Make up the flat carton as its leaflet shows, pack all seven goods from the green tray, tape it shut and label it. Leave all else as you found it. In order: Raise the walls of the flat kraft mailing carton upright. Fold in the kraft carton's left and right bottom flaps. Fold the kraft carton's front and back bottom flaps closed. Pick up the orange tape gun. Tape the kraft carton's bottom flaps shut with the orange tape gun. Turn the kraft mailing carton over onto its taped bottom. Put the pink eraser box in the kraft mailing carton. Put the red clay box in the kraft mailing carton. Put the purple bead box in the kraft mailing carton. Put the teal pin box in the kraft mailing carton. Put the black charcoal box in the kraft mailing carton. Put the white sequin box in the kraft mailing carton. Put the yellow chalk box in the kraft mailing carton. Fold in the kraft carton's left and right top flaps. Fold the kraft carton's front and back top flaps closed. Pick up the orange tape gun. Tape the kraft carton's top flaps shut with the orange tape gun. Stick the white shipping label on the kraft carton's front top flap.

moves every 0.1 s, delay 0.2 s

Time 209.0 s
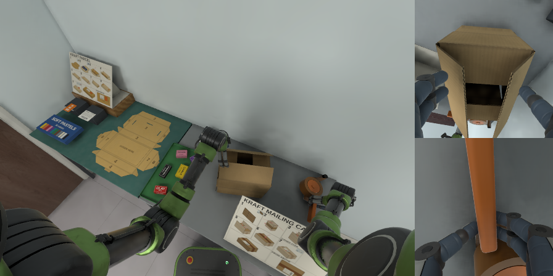C554 R642745322474594522416467543015t500486644i512519647m488519647e583649266 L521688364526597496515500599095t500557645i512445647m488444647e461651275

R493491504516519524500
R492490506516522524500
R492489507516524524500
R492488507516524523500
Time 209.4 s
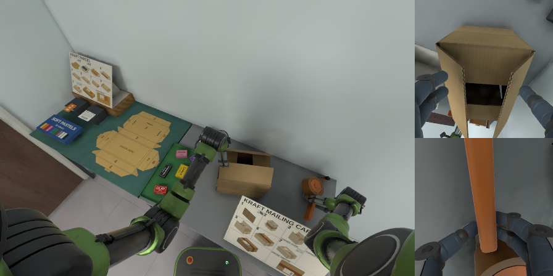C554 R639744323459581541436442550015t500486644i512519647m488519647e589647265 L521688364526597496515500599095t500557645i512445647m488444647e461651275

R494488508517524522500m500475488
R497488508518524521500
R500487508518524521500
R503481508516524522500
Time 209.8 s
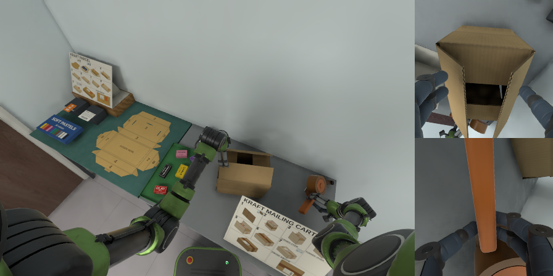C554 R637740327455560566467420550015t500486644i512518647m488519647e593646262 L521688364526597496515500599095t500557645i512445647m488444647e461651275

R505473508513523524500
R508463509510522526500
R510456509508521528500
R514452507507519529500
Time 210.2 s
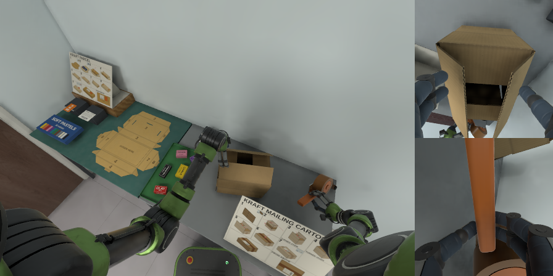C554 R638735330461540583497409542015t500485644i512518646m488518646e596645261 L521688364526597496515500599095t500557645i512445647m488444647e461651275

R518452504507518530500
R523452500508517530500i500476489m500478490
R525453497508516530500
R526452496506515529500
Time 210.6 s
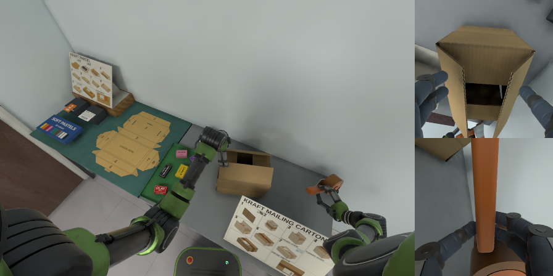C554 R643721333472522593535412532015t500485644i512518646m488517646e598645259 L521688364526597496515500599095t500557645i512445647m488444647e461651275

R524451496503513527500
R523450497500512526500
R522449496499512525500
R523451494499512526500
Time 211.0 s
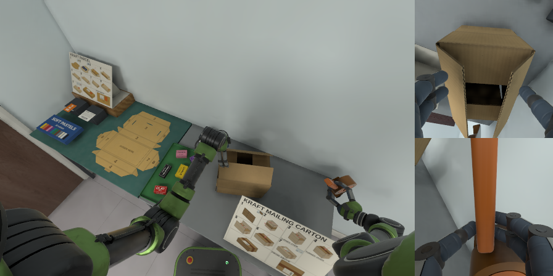C554 R651706333484509598567428518015t500485644i512518646m488517646e602643257 L521688364526597496515500599095t500557645i512445647m488444647e461651275

R526453491500512527500
R528455488501512528500
R529458487502512527500
R520470489502508519500
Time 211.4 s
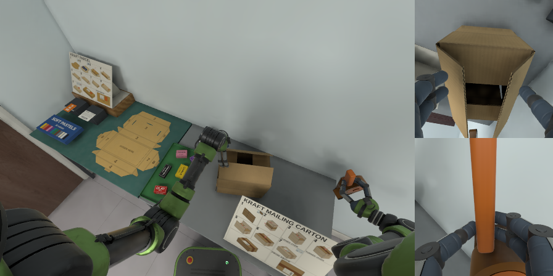C554 R660691332495508600587451508015t500485644i512518646m488517646e601644255 L521688364526597496515500599095t500557645i512445647m488444647e461651275

hold
R503492497
R500496499500501501500
hold
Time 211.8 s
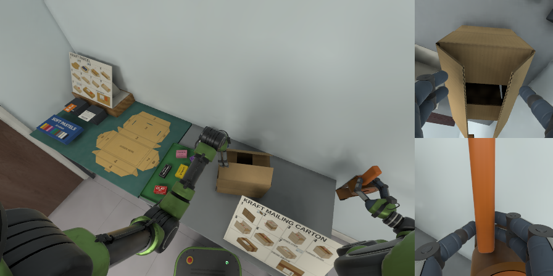C554 R667681329503507600597474499015t500485644i512518646m488517646e603643253 L521688364526597496515500599095t500557645i512445647m488444647e461651275

hold
hold
hold
hold
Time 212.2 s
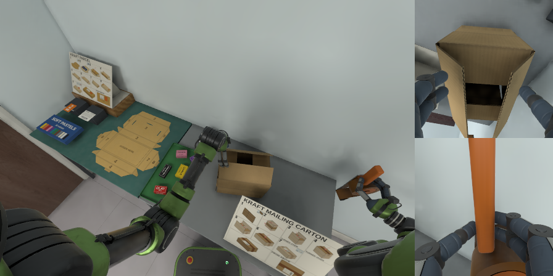C554 R668680329504507600597475498015t500485644i512518646m488517646e603643253 L521688364526597496515500599095t500557645i512445647m488444647e461651275

hold
R498497499
hold
hold
R498497499
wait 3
R491491506501501499500 L511491501498501496500
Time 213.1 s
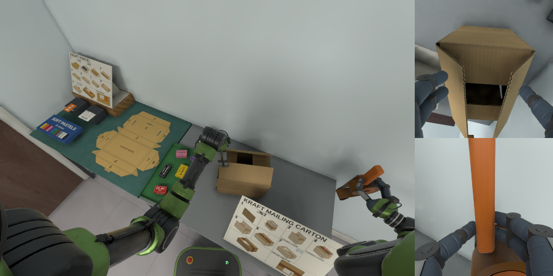C554 R668680329504507600597475498015t500485644i512518646m488517646e603643253 L521688364526597496515500599095t500557645i512445647m488444647e461651275

R483483514502503498500 L523481504497503492500
R473473522502505498500t500524489i500475488m500478489 L535472506495504488500
R467466526502506499500 L541466508495504486500
R460458530501507500500 L545463508494504484500
R456453531501507501500 L548460508494504483500
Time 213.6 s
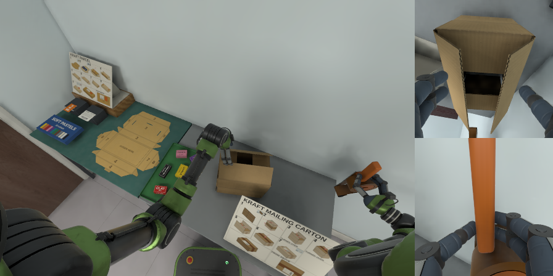C554 R663675334508506600596474494015t500485645i512518646m488517646e592648253 L529683365533594491518503598095t500557645i512445647m488444647e464648281

R453450532501508502500 L550459507493504483500
R452448532501508502500 L550459507493503483500
R453449531501507503500 L548460507493503483500
R454450529501507503500 L546462506493503484500
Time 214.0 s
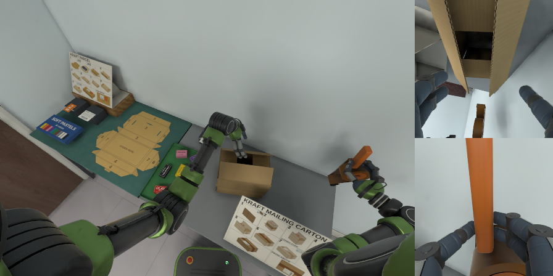C554 R650661344516507598596476486016t500484645i512517646m488516645e577654251 L545671368549585483523506597095t500557645i512445647m488444647e471642289

R458454526501506503500 L541465506494503485500
R463460521501506502500 L535469504495502487500
R474472514 L523478502
hold
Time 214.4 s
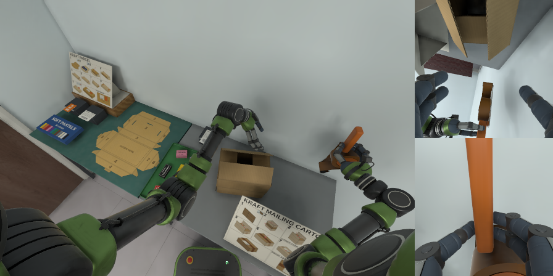C554 R638648353523508597596480479016t500484645i512517646m488516645e569655250 L559660370561576476527508596095t500557645i512445647m488444647e475637295

hold
L500498498500500499500
hold
hold
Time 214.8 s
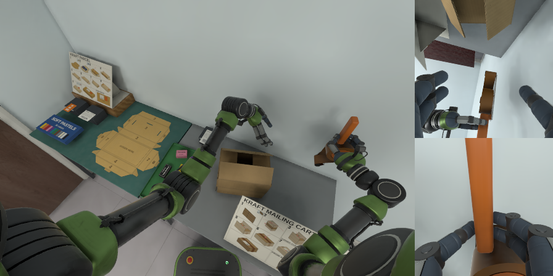C554 R632642356526507596595481476016t500484645i512517646m488516645e566656249 L565655371566570473529509595095t500557645i512445647m488444647e478634298

B498504501
B493515505
B487529509
Ri500477489m500479490 B481541513
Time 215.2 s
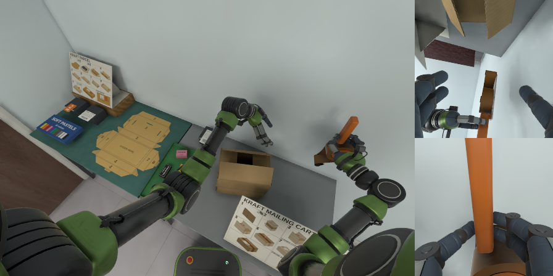C554 R631642356526507596595481476016t500484645i512517646m488516645e565656249 L565655371566570473529509595095t500557645i512445647m488444647e477634298

B478547515
B478547515
B482539512
B488526508
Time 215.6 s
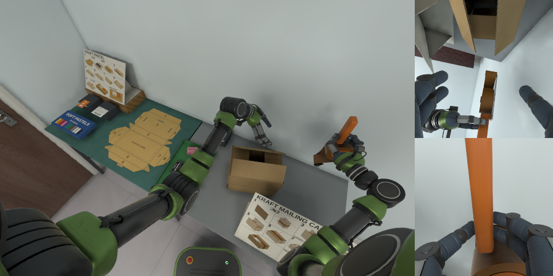C554 R630641356526507596595481476016t500484645i512517646m488516645e562656248 L564654370566570473529509595095t500557645i512445647m488444647e474635296

B495511504
hold
hold
hold
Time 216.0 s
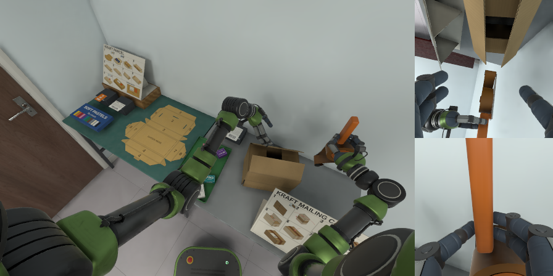C554 R634640357526507596595480476016t500484645i512517646m488516645e571656251 L568654372567570474529508595095t500557645i512445647m488444647e483634300

hold
hold
hold
hold
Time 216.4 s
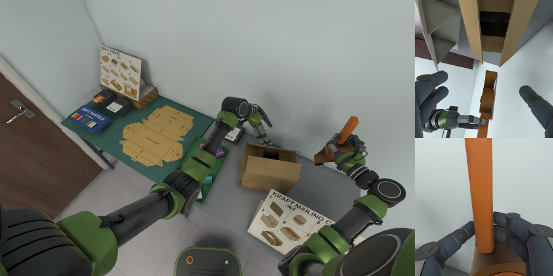C554 R631642356526507596595481476016t500484645i512517646m488516645e563656248 L564655371566570473529509595095t500557645i512445647m488444647e475634297

hold
hold
hold
R498498498500500499500
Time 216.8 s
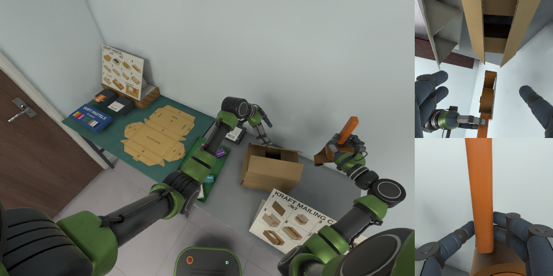C554 R632642357526507596595481476016t500484645i512517646m488516645e567656250 L566655371566570473529509595095t500557645i512445647m488444647e479634298

hold
L496498498
R498499498 L498500498
R500506499e502507502 L500507499e501506502
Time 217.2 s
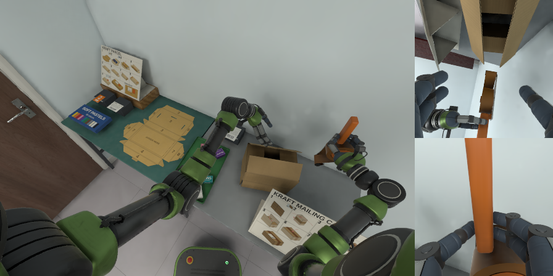C554 R631642356526507596595481476016t500484645i512517646m488516645e565656249 L565655371566570473529509595095t500557645i512445647m488444647e477634298

R501515500e502516502 L500515499e501515502
R500524499e501524501 L500525499e501523501
R499530499e500527500 L499531499e500527500
R498529499e500528500 L498531499e500527500
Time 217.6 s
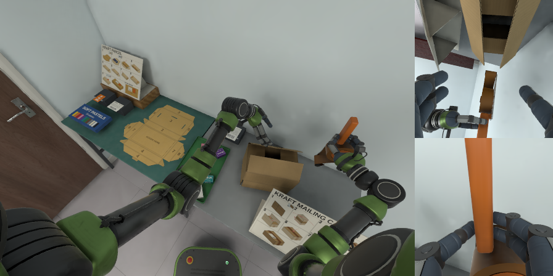C554 R632642357526507596595481476016t500484645i512517646m488516645e566656249 L566655371566570473529509595095t500557645i512445647m488444647e478634298

R497528498e500528500 L497530498e500527501
R498527498e501528501 L498528498e500527501
R498526498e501528501 L498527498e501527501
R499526499e502528501 L499526499e501527501
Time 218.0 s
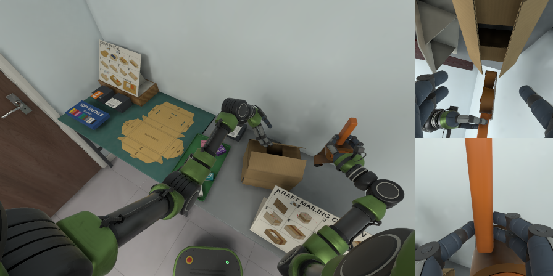C554 R632643356526507596595481476016t500484645i512517646m488516645e565656249 L566656371566570473529509595095t500557645i512445647m488444647e477635298

R499524499e502528501 L499525499e501527502
R499520499e503528502 L499521499e502526502
R498513499e502521502 L499514499e501519502
R498505498
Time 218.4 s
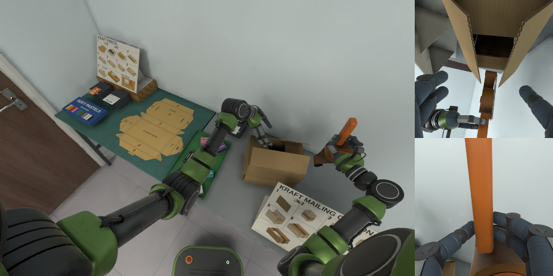C554 R632643357526507596595481476016t500484645i512517646m488516645e566657249 L566656371566570473529509595095t500557645i512445647m488444647e478636298

hold
Rt500526488 L498499498
hold
R499499499
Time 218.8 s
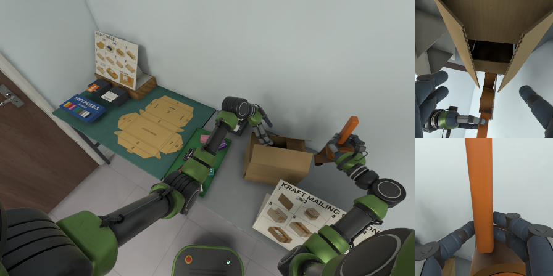C554 R632641356526507596595481476016t500484645i512517646m488516645e566656249 L566654371566570473529509595095t500557645i512445647m488444647e478634298

hold
L498503499t500493500i500505500m500505500
R498499499500499500500 L498512499t500487500i500511500m500511500
R497500499500498500500 L497522499499500500500t500487500i500511500m500512500
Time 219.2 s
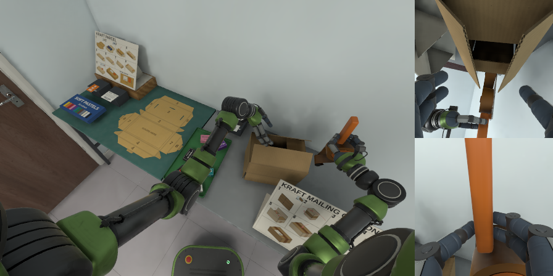C554 R632642356526507596595481476016t500484645i512517646m488516645e566656249 L566654371566570473529509595095t500557645i512445647m488444647e478634298

R496501500500497500500 L497529499t500489500i500511500m500512500
R496501500500497499500 L496532499499500500500t500495500i500505500m500505500
R496500500500497499500 L497532499t500496500i500505500m500505500
R496500500500497499500 L497532499t500497500i500502500m500502500
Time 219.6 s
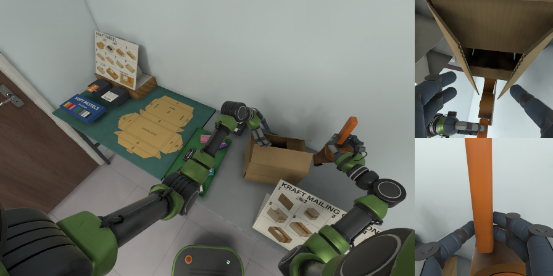C554 R631642357523508597596481478016t500484645i512517646m488516645e566656250 L565663371566570473529510595067t500542645i512457647m488458647e477635297

R496501500499497500500 L498532499t500494500i500504500m500504500
R496501500499497500500 L498532499t500494500i500505500m500504500
R496502500 L498530499t500494500m500505500
R496501500500498499500 L498526498i500505500
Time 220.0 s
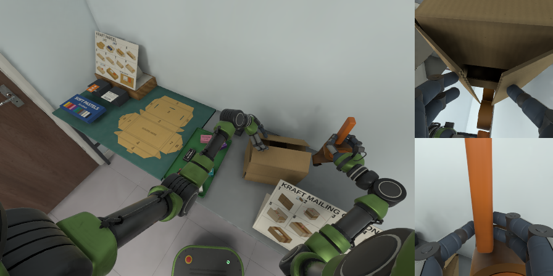C554 R630643357520508598596481482016t500484645i512517646m488516645e567656251 L565672372566570473529510595060t500537645i512460647m488461647e476636297

R497501500500498499500 L498519498i500505500m500504500
Lt500501500i500502500m500502500
Lt500503500i500500501m500500499
Lt500504500i500499500m500498499
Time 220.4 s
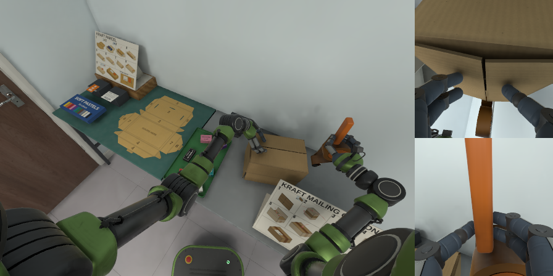C554 R630644358518508598597481483016t500484645i512517646m488516645e568655251 L565678372566569472529510595051t500533645i512464646m488465647e476636297

R499498499 Lt500505501m500497500
Li500498500
Lt500506501
L498505498i500497501m500499500
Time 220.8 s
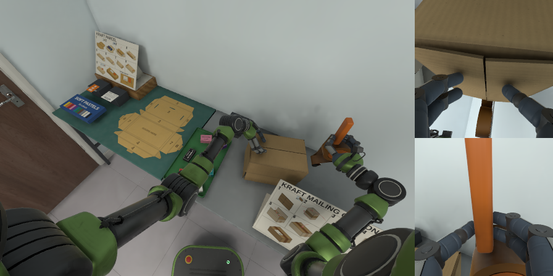C554 R630644358518508598597481484016t500484645i512517646m488516645e568655251 L565678372566569473529510595052t500533645i512465646m488464646e476636297

hold
Lm500499500
hold
hold
R491498501
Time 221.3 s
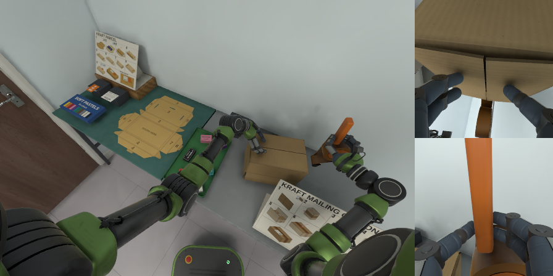C554 R630644358518508598597481484016t500484645i512517646m488516645e568655251 L565678372567569473529510595054t500535645i512465646m488462647e476636297

R483498502 L498505498
R476498502500500501500
R475498501501500503500
R480498499503500511500
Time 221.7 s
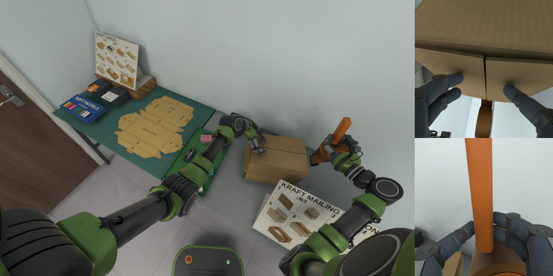C554 R627644358518508598597481484016t500484645i512517646m488516645e567656251 L565678372566570473529510595054t500535645i512465646m488462647e476636297

R486499495504500520500t500526487i500477490m500480491
R492499493506499528500 L498505498
R494499492506499531500
R495499494505499524500i500480491m500477490
